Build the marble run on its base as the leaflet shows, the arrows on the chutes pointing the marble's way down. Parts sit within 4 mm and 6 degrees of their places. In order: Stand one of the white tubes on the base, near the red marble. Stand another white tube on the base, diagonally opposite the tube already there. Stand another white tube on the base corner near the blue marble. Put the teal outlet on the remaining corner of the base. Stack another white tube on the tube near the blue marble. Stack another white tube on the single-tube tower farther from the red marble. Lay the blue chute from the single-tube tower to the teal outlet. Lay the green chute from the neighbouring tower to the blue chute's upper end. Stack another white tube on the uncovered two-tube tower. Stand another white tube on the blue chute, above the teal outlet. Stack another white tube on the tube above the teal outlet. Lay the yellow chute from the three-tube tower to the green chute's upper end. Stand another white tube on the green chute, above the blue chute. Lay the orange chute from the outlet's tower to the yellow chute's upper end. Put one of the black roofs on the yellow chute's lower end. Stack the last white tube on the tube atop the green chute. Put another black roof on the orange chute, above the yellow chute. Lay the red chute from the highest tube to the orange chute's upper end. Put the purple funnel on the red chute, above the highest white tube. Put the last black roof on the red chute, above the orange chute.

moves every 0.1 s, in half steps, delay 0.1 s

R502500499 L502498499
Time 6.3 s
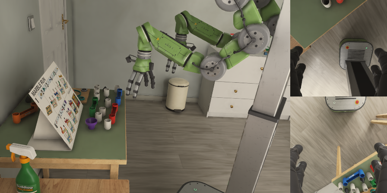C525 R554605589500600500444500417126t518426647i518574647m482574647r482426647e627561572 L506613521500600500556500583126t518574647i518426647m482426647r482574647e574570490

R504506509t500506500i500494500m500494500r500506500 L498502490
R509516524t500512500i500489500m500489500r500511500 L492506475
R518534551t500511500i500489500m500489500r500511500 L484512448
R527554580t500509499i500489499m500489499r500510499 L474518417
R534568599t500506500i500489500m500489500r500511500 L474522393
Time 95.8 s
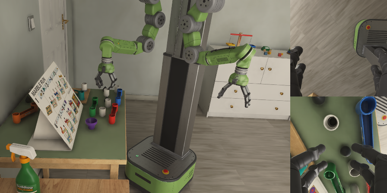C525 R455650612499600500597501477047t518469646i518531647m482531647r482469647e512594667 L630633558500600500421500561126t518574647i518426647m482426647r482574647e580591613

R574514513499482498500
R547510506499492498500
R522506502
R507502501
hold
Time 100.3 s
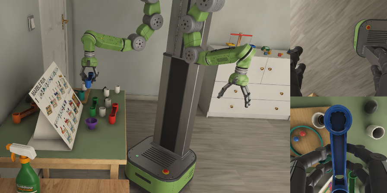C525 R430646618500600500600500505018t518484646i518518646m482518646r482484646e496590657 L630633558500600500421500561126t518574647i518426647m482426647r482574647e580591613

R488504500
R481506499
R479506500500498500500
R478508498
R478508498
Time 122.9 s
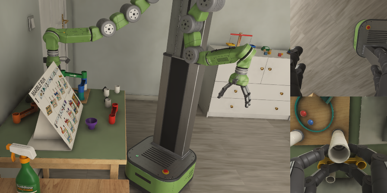C525 R384643599500600499508499400026t518480645i518522646m482505640r482495640e451568634 L631633558500600500421500561126t518574647i518426647m482426647r482574647e580591613

hold
R505510504t501525489i500463482m500479488r500520488
R505504504t500509497i500486496m500492497r500508497
R504502503t500499500i500500501m500501500r500500501
Rt500499500i500501500r500499500
Rt500499500i500501500m500501499r500499499
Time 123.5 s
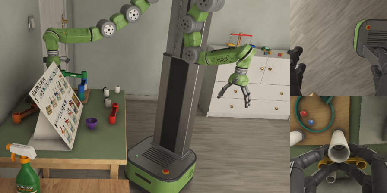C525 R384643598500600499507499400028t518479646i518523646m482506641r482494641e451569634 L630633558500600500421500561126t518574647i518426647m482426647r482574647e580591612

Rt500499500i500501499m500501499r500498499
Rt500494500i500505499m500508501r500492501
Rt500489500i500509500m500517504r500482504
Rt500492501m500518505r500481505
Rt500497501i500503501m500515504r500485504
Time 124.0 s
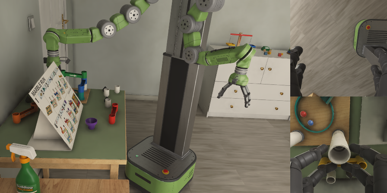C525 R384644599500600499507499400041t518472646i518528646m482515642r482486642e452570634 L630633558500600500421500561126t518574647i518426647m482426647r482574647e580591612

Rm500509502r500491502
hold
R504496503i500499500
hold
hold
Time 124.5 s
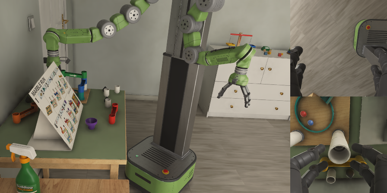C525 R384643599500600499507499400047t518469647i518532647m482530646r482470646e452570635 L630633558500600500421500561126t518574647i518426647m482426647r482574647e580591612

R501498502m500501500r500499500
hold
hold
R503480501
R504462503
R508446507
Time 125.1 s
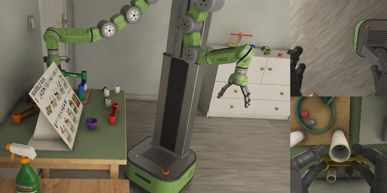C525 R384641599500600499507499400047t518469647i518531647m482531646r482469646e452570635 L630633558500600500421500561126t518574647i518426647m482426647r482574647e580591612

R523444512
R554456518500502500500
R590482521502504499500
R615508513501506497500
R625522501501508497500
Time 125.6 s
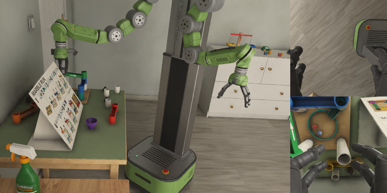C525 R394632602499600499506499400047t518469647i518531647m482531646r482469646e462578639 L630633558500600500421500561126t518574647i518426647m482426647r482574647e580591613

R627534489501510497500
R623538479502510499500
R623542474502510499500
R621544474501508497500
R618546473499508498500
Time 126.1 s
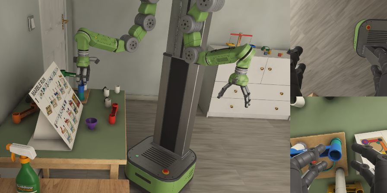C525 R428641598499600500497500400047t518469647i518531647m482531646r482469646e485591646 L630633558500600500421500561126t518574647i518426647m482426647r482574647e580591613

R615548472499508498500
R606546473499506498500
R592540476
R568530482499502498500
R543518490
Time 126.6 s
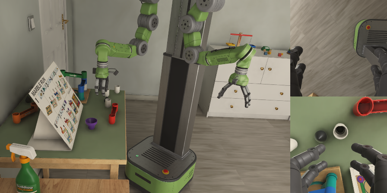C525 R454652591500600500492500400047t518469647i518531647m482531646r482469646e500597652 L630633558500600500421500561126t518574647i518426647m482426647r482574647e580591613

R519508496
R507502501
hold
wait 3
R498498501
R498500501
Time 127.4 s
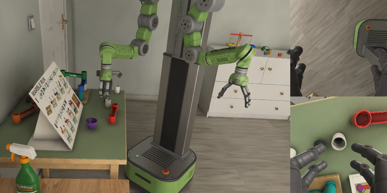C525 R458654590500600500491500400047t518469647i518531647m482531646r482469646e502597653 L630633558500600500421500561126t518574647i518426647m482426647r482574647e580591612

hold
hold
hold
R499518503
R498540501
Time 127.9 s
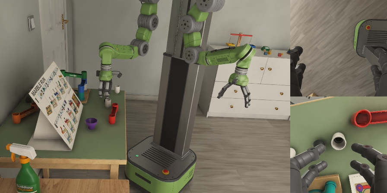C525 R458654590500600500491500400047t518469647i518531647m482531646r482469646e501597653 L630633558500600500421500561126t518574647i518426647m482426647r482574647e580591612

R499550503
R498548501
R501536502
R501522502
R501510502
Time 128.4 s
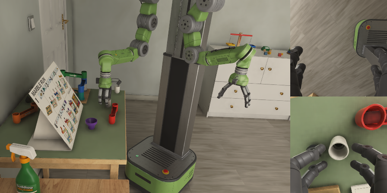C525 R457665590500600500491500400047t518469647i518531647m482531646r482469646e501598653 L630633558500600500421500561126t518574647i518426647m482426647r482574647e580591612

R501506502
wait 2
R501500502
hold
Rt500503500i500497500m500498501r500502501
Rt500509500i500491500m500492501r500508501
Rt500513500i500488500m500488500r500512500
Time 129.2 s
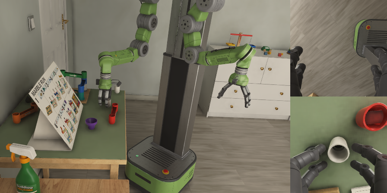C525 R458667590500600500491500400047t518469647i518531647m482531646r482469646e501599653 L630633558500600500421500561126t518574647i518426647m482426647r482574647e580591612

Rt500513500i500487500m500487500r500513500
Rt500503498i500495498m500495498r500506498
Rt501514493i500477490m500481491r500520491
Rt501526486i500461478m500468481r500533480
Rt500533483i500456473m500464477r500536476
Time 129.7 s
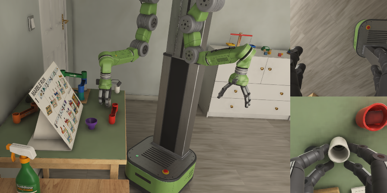C525 R458667590500600500491500400028t518478646i518522646m482515644r482486645e501599653 L630633558500600500421500561126t518574647i518426647m482426647r482574647e580591612

R501496502t500532483i500457474m500475484r500525484
R499480503t500533483i500455474m500474484r500526484
R493460504
R468436509
R441418517
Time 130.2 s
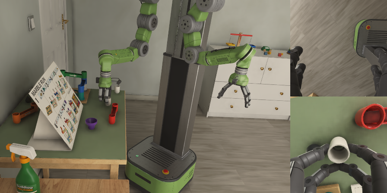C525 R457663590500600500491500400026t519480646i518522646m482505640r482496640e501598653 L630633558500600500421500561126t518574647i518426647m482426647r482574647e580591612

R414416523
R398422527
R389428530
R387434531
R390444532
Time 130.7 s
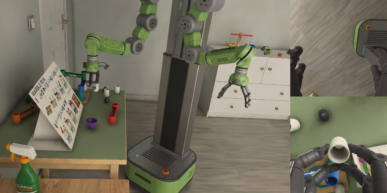C525 R439645595500600499491499400026t519480646i518522646m482505640r482496640e491594648 L630633558500600500421500561126t518574647i518426647m482426647r482574647e580591612

R399458529
R426472523
R453484515
R479494507
hold
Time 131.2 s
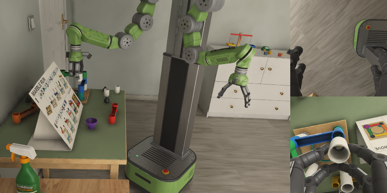C525 R413634602501600499491500400026t519480646i518522646m482505640r482496640e476587643 L630633558500600500421500561126t518574647i518426647m482426647r482574647e580591612

Ri501455473r500526482
R503498501
hold
Ri501455473
R504500503i501455473
R507504501i501455473
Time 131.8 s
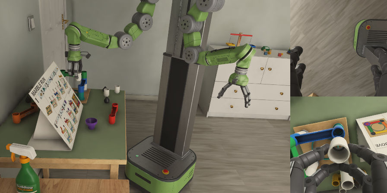C525 R412634602500600500491500400026t519480646i518522646m482505640r482496640e476586643 L630633558500600500421500561126t518574647i518426647m482426647r482574647e580591612

R512508500501500502500i501455473
R514510501i502455473
R514512501499500503500i502455473
R512512500t499533483i502455473
R512512500i502455473
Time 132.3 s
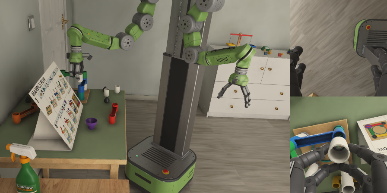C525 R415636602499600500491500400026t519480646i518522646m482505640r482496640e478588644 L630633558500600500421500561126t518574647i518426647m482426647r482574647e580591612

R509512500i502455473
R505510502i502455473
R503508501i502455473
R503510501i502455473
R503512501i502455473
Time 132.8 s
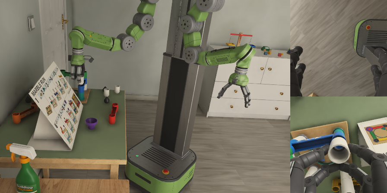C525 R416639602499600500492500400026t517480646i518522646m482505640r482496640e480589645 L630633558500600500421500561126t518574647i518426647m482426647r482574647e580591612

R501514502i502455473
R501516502i502455473
R503518501i502455473
R504520503i502455473
R504518503i502455473
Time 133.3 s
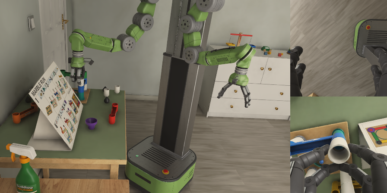C525 R416643602499600500491499400026t517480646i518522646m482505640r482496640e480590645 L630633558500600500421500561126t518574647i518426647m482426647r482574647e580591612

Ri502455473
Rt501532484i501455474
Ri501455474
Ri501455474
R505510504t500517493i501474490m500486492r500514492
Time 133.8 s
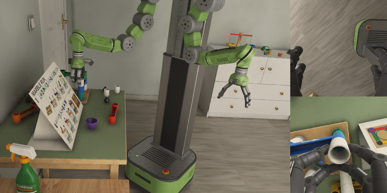C525 R416643602499600499492499400026t518480645i518522646m482505640r482496640e480590645 L631633558500600500421500561126t518574647i518426647m482426647r482574647e580591613

R505504504t499500500i500499500m500499500r500501500
R504502503t500499500i500501500m500501500r500499500
Rt500498500m500501500r500499500
R502500503501500502500t500498500i500501500m500501500r500499500
Rt500498500i500501500m500502500r500498500
Rt500491500i500508500m500515503r500484503
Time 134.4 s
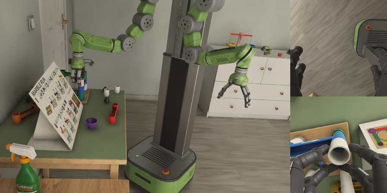C525 R417644602499600500492500400032t518477646i518525646m482508641r482493641e481590645 L630633558500600500421500561126t518574647i518426647m482426647r482574647e580591612

Ri500510500m500519504r500481504
Rt501495501i500507500m500518504r500482504
Ri500501500r500489502
Ri500498500m500506501r500494501
R500490500m500503501r500496501
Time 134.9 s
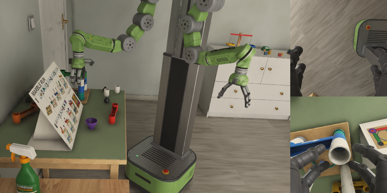C525 R417643602498600500492500400048t518469646i518533646m482526645r482474646e481590645 L630633558500600500421500561126t518574647i518426647m482426647r482574647e580591612

R501476502m500502501
R501464502
R503460501
R504460503
R507466508
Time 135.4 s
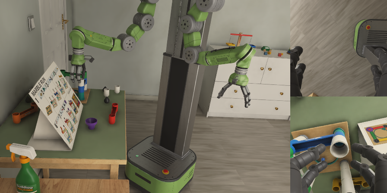C525 R417637602498600500491500400046t518469647i518531646m482531647r482469647e480589645 L630633558500600500421500561126t518574647i518426647m482426647r482574647e580591612

R514474517
R524480530
R533488543
R541498553
R544510558501500497500
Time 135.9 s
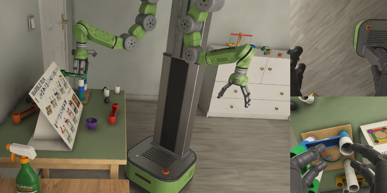C525 R421631607498600500492499400046t518469647i518531646m482531647r482469647e484589648 L630633558500600500421500561126t518574647i518426647m482426647r482574647e580591612

R544520558
R542532559
R541542562
R536542556
R525532541
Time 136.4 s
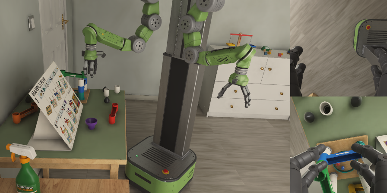C525 R432637622499600500492500400046t518469647i518531646m482531647r482469647e498594658 L630633558500600500421500561126t518574647i518426647m482426647r482574647e580591613

R513518523
R505508509
hold
hold
hold
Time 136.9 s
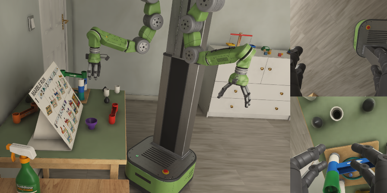C525 R435642628499600500492500400046t518469647i518531646m482531647r482469647e503596662 L630633558500600500421500561126t518574647i518426647m482426647r482574647e580591612

R501494502 L501494502
R501480502e500476500 L501482502e500484500
R501464502e500456500 L501466502e500466500
R503452501e500444500 L502452499e500450500
R503452501e498450501 L501452502e500452500
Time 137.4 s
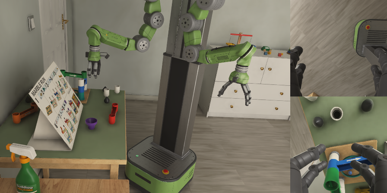C525 R435638628499600500492500400046t518469647i518531646m482531647r482469647e503591661 L630629558500600500421500561126t518574647i518426647m482426647r482574647e580588612

R501458502e497460499 L501460502e500460500
R501474502e499476498 L501476502e500476500
Re500490500 Le500492500
hold
R500500500
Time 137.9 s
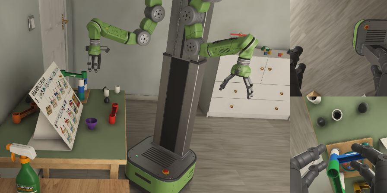C525 R436630628499600500492500400046t518469647i518531646m482531647r482469647e503583662 L630621558500600500421500561126t518574647i518426647m482426647r482574647e580579612

hold
hold
R510512501
R521530500
R537556500499498498500
R550576499
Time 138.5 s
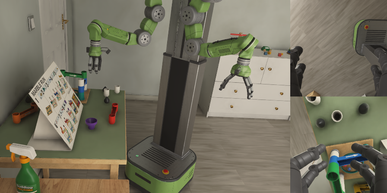C525 R437632628499600500492500400046t518469647i518531646m482531647r482469647e505584662 L630621558500600500421500561126t518574647i518426647m482426647r482574647e580580612

R557584500500498500500
R553578500500496500500
R538558499
R525536500
R512516500
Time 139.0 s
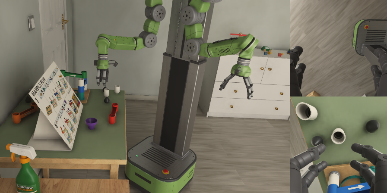C525 R449652627500600500494500400046t518469647i518531646m482531647r482469647e514586668 L631621558500600500421500561126t518574647i518426647m482426647r482574647e580580612

hold
hold
hold
R500518500
R500540500
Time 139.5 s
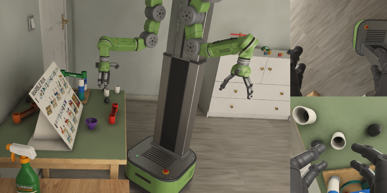C525 R451654627500600500494500400046t518469647i518531646m482531647r482469647e515587668 L630621558500600500421500561126t518574647i518426647m482426647r482574647e580580612

R501552502
R500548500
R501536502
R500522500
R501512502
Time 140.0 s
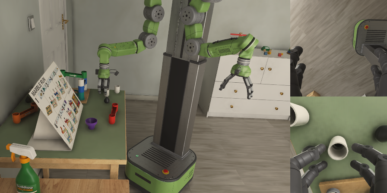C525 R451665627500600500494500400046t518469647i518531646m482531647r482469647e514588668 L630621558500600500421500561126t518574647i518426647m482426647r482574647e580580612

R501506502
hold
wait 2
R500500500t500506500i500495500m500494500r500506500
Rt500512500i500489500m500489500r500511500
Rt500513500i500489500m500488500r500512500
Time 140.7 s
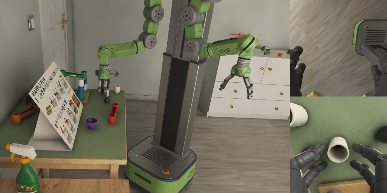C525 R451666627500600500494500400046t518469647i518531646m482531647r482470647e514588668 L630621558500600500421500561126t518574647i518426647m482426647r482574647e580580612

Rt500511500i500489500m500488500r500512500
Rt500500499i500501500m500494500r500505500
Rt500504498i500497499m500499499r500501499
Rt500516494i500479493m500484493r500516493
Rt500528488i500462482m500468482r500532482
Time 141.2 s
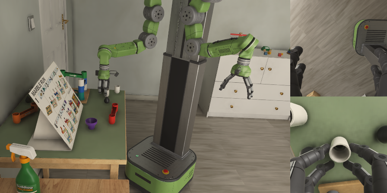C525 R451666627500600500494500400031t518479647i518526647m482516647r482483647e514588668 L631621558500600500421500561126t518574647i518426647m482426647r482574647e580580612

Rt500535481i500451471m500461473r500539473
Rt500533481m500470479r500530479
R501490502t500533482i500451471
R501476502
R490452494
